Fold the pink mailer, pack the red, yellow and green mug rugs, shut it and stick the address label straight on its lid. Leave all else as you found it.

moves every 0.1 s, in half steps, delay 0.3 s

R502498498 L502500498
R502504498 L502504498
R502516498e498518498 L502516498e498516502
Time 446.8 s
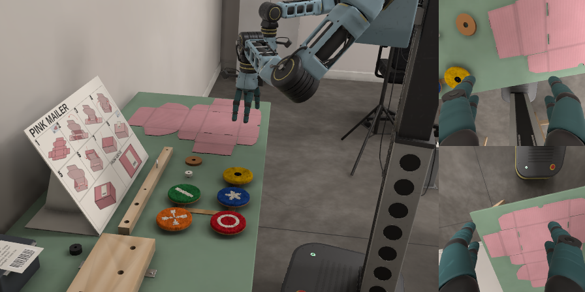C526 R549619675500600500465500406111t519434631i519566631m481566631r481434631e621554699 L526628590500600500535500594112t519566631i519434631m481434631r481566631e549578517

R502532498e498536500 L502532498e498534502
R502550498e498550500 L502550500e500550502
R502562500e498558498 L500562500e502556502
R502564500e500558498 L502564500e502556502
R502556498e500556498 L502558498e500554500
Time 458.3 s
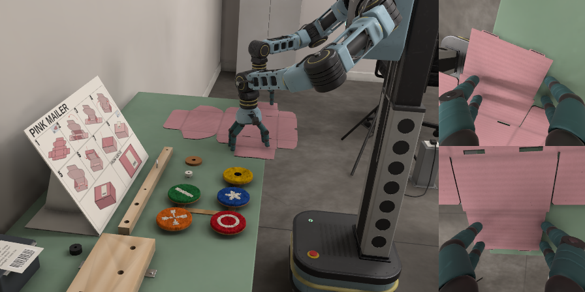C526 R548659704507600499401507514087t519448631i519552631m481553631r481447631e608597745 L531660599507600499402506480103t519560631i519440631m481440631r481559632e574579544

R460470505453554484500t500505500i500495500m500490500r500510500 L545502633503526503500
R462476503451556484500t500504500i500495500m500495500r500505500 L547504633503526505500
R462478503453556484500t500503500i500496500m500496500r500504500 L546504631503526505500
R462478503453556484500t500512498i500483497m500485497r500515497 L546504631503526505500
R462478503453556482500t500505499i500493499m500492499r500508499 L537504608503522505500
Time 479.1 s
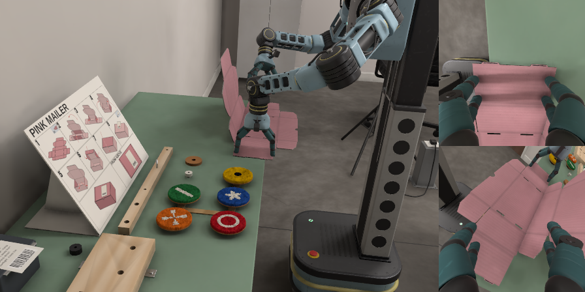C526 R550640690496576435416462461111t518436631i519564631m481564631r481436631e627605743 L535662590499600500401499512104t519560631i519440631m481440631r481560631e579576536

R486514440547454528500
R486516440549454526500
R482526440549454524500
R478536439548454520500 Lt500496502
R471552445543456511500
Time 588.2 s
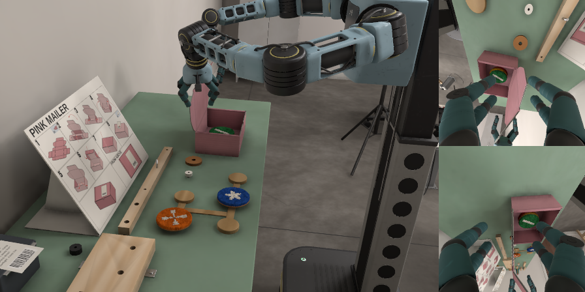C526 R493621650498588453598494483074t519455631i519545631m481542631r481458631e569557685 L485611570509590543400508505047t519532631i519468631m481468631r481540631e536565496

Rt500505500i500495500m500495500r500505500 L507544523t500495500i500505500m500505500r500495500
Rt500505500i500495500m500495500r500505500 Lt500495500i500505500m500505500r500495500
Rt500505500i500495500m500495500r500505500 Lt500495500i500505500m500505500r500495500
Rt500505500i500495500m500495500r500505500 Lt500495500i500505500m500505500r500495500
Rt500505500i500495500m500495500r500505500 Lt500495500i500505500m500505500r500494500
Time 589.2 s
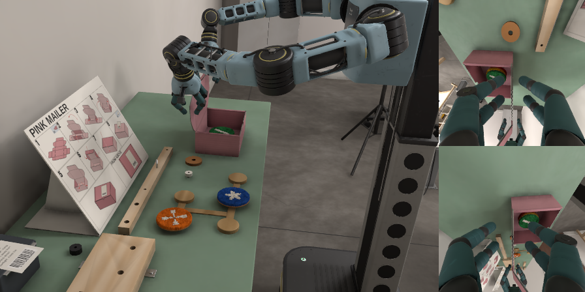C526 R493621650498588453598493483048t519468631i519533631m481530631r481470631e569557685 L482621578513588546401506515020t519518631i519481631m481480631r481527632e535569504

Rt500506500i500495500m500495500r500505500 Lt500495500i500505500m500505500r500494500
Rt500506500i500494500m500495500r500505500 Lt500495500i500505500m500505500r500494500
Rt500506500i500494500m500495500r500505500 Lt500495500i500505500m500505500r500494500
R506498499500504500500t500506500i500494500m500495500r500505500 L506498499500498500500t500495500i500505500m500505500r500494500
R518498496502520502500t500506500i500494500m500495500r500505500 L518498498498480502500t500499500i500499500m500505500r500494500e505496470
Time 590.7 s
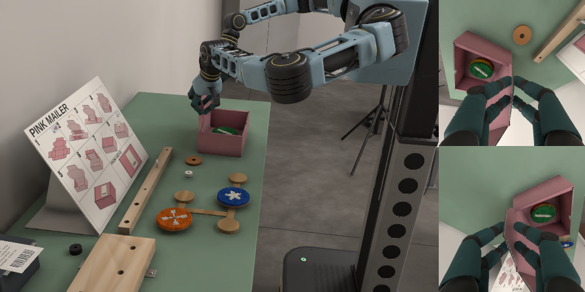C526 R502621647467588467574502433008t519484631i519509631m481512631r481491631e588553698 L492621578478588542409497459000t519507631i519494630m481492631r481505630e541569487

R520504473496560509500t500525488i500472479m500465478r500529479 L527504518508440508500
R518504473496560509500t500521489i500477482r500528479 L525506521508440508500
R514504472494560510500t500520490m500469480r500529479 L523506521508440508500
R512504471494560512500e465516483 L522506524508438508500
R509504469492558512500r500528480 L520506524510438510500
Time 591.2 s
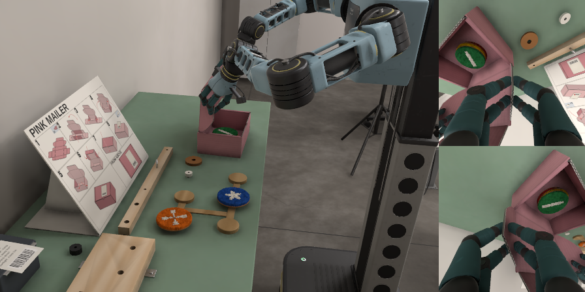C526 R506622644451585481542505410000t519487630i519500628m481509630r481495630e591554699 L497622580459585532433495426000t519506631i519494630m481492631r481505630e542572489

R509504469492558512500 L518506525510438510500
R509506469492556512500 L518508523511442512500t500478487m500531478
R517514474495548522500 L525514519513452520500
R526522478498534535500 L531522511511466532500
R535530484502520545500 L538532504510482545500e515532519
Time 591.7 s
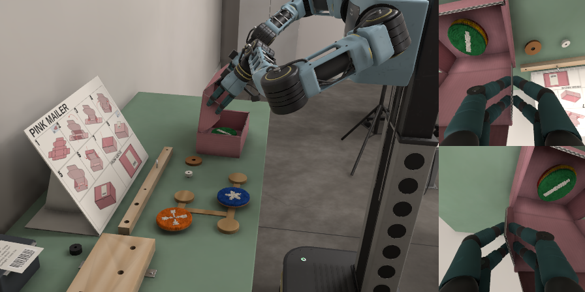C526 R509623639441580502500502400000t519488629i519501628m481508630r481495630e586558696 L501623585443581515472498404000t519506631i519494630m481494631r481506630e540580500

R536538488505508550500 L539538499510492551500
R535544490506502552500 L536542498508498552500
R531548493508500552500e504560481 L534546498508500552500
R529550493508500552500e500562473 L531548499506502554500
R525552494507500550500e497562470 L528548498505502550500
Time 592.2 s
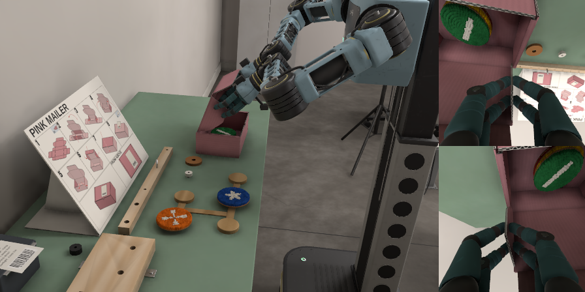C526 R514628635422561517476496403000t519488629i519501628m481507630r481494630e583569692 L507628586421561506496504400000t519506631i519494630m481494631r481507630e544588507

R519538496506498536500t500517492i500475482r500529479e496546474 L518534500502502536500
Re496526484
L504504501
hold
hold
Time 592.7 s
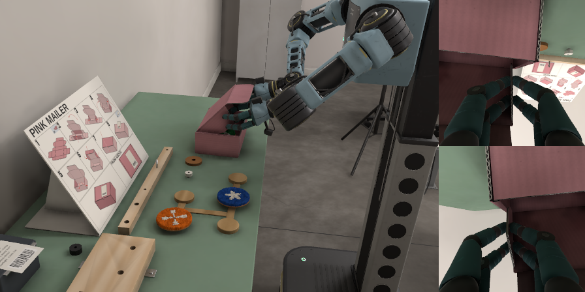C526 R519635634406530518478492403000t519489629i519502628m481507630r481494630e583580688 L512636586405531508494508401000t519506631i519493630m481494630r481507630e548595511

hold
Lt500489495i500516491m500517491r500483491
L502500500t500499500i500499500m500499500r500499500
L504498499t500502500i500498500m500498500r500502500
L510496498t500504500i500496500m500496500r500504500
L537488492498502500500t500511500i500490500m500489500r500510500
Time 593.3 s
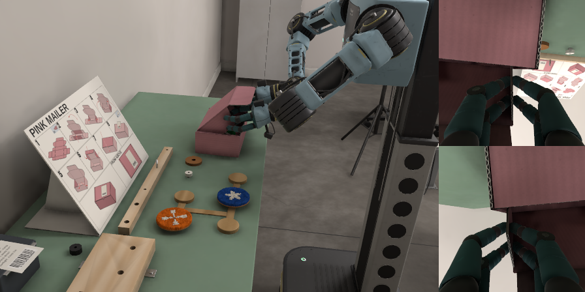C526 R519636634406529518479491403000t519489629i519502628m481507630r481494630e583580688 L513636586405529509493508401000t519507631i519493630m481494631r481508631e548595511

L563480479498506498500t500525499i500477500m500478500r500524499
L561478453494508493500t500527498i500480500m500479500r500526498
L536482424491510486500t500523497i500486500r500515499e495466417
R500504500 L501488397486512476500t500506500r500504500e492440385
L478486386484512467500t500496501m500497500e497418369
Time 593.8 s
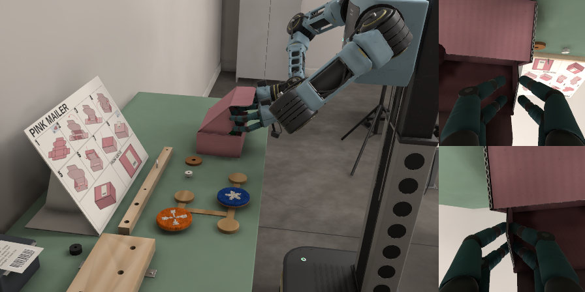C526 R519636634406529518479492403000t519489629i519502628m481507630r481494630e583580688 L520634584405530511491507401029t519524631i519479631m481480631r481523631e549596509

L476474403484508457500t500492502e501412381
L480456431486506446500e502412409
L491444459486502440500e495420442
L496436481487502435500e487426468
L501432496487500433500e477434489
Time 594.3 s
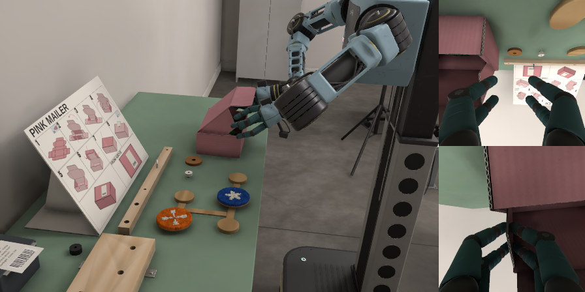C526 R519636634406529518479492403000t519489629i519502628m481507630r481494630e583580688 L519630564418555514483501401046t519532631i519469631m481469631r481532631e548580484

L504430509489500433500e469440509
L512428536490500437500
L521428567491500443500
L530436594491502451500
L534450611493502461500
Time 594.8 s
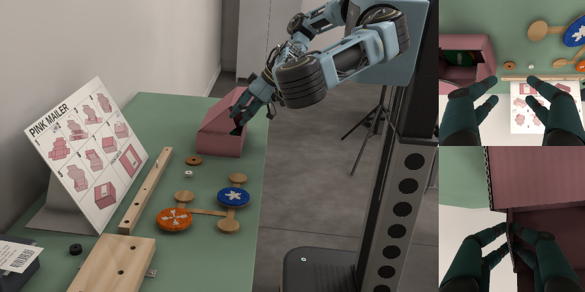C526 R519636634406529518479492403000t519489629i519502628m481507630r481494630e583580688 L519618562448585509483500401045t519531631i519469631m481469631r481531631e545569480

L534474621496502472500
L534496623498500482500
L532516620500500490500
L528532606
L523552573502500498500
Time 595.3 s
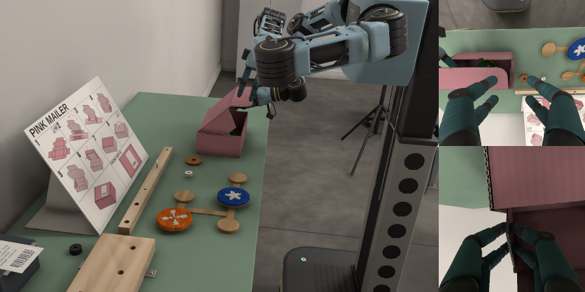C526 R519636634406529518479492403000t519489629i519502628m481507630r481494630e583580687 L526609585477597503483499402045t519531631i519469631m481469631r481531631e533565508

Rt499516493i501474482m501471480 L519564537
L510552510
L506530499
hold
hold
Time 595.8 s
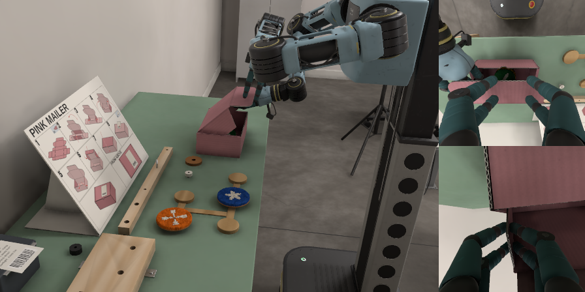C526 R519636634406529518479492403000t519489629i519502628m481507630r481494630e583580687 L531619600480598503483499401045t519531631i519469631m481469631r481531631e534569523

hold
R500502502t500512495i501480487m501477486r501523486
R502502502t500504498i500493496m500492496r500508496
Rt500499500i500501500m500501500r500499500
R510498500t500497500i500503500m500503500r500497500
R539490489502502498500t500495500i500504500m500504500r500495500
R568482484501502496500t500481501i500523501m500520500r500479501 Lr500499501
R577478507502500489500t500471501i500535501m500536499r500468501
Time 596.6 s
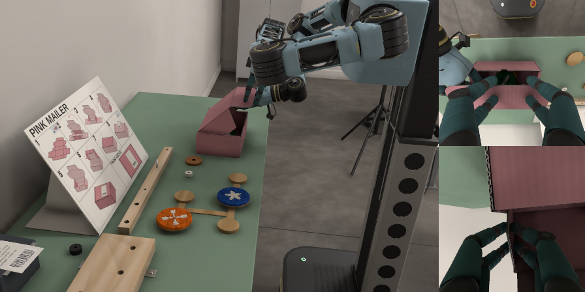C526 R520636634406529518479492403000t519488630i519504629m481509630r481493630e583580687 L531619600479598504483500401045t519531631i519469631m481469631r481531631e534570522

R567480542504498483500t500478501i500531501m500539497r500472501
R538486586506492472500i500519500m500532495r500483500
R511490610504490464500t500497500i500508500m500521495
R477490604499490451500m500511497 Lr500501500
R448486578490492441500m500503500 Lr500502500
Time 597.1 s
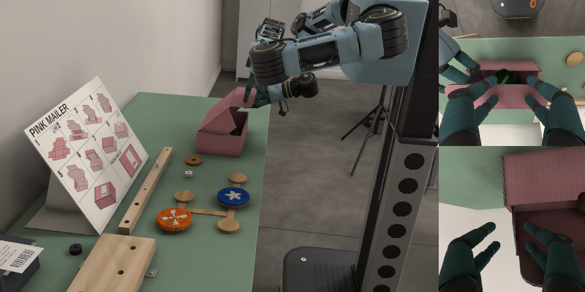C526 R531634635408534518479495402052t519463631i519532631m481537631r481467631e589578691 L531619600479598503483500401045t519531631i519469631m481469631r481530631e534570522

R426480546485496434500m500490504r500499500
R414476526482498430500m500485504e463448500 Lr500502500
R409476517482498430500m500486504e427452488 Le498492500
R406476511482498430500m500491502
R405478497482498430500m500495501 Lr500502500
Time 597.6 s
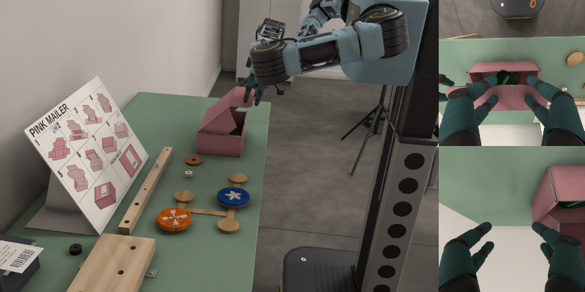C526 R526633654425565512484500401063t519460631i519540631m481555627r481461631e605560702 L531620600479598503483500401045t519531631i519469631m481469631r481530631e534570522

R406480474484498430500
R415486435489500441500
R427492398495500452500
R441500376500500463500
R451504368503498470500e391510375
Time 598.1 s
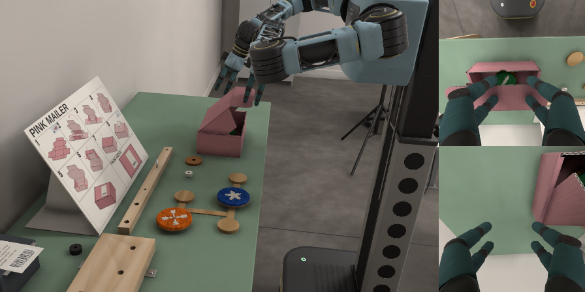C526 R504629656471596501484496401063t519460631i519540631m481541631r481460631e578551692 L531620600479598503483500401045t519531631i519469631m481469631r481531631e534569522

R467510364504498481500e415512382
R482514367504500489500e434514390
R501522387
R515526414500500500500 L502502500
R517522451 L503514497
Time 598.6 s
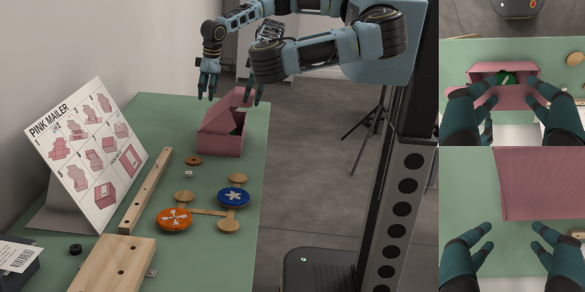C526 R493630630496600501484500401063t519460631i519540631m481540631r481460631e555553668 L531620600479598503483500401045t519531631i519469631m481469631r481532631e534569522

R513512476 L503528497500498500500
L500538498r500500499
R506502499 L494542499
L486540501
R504502499 L480536501
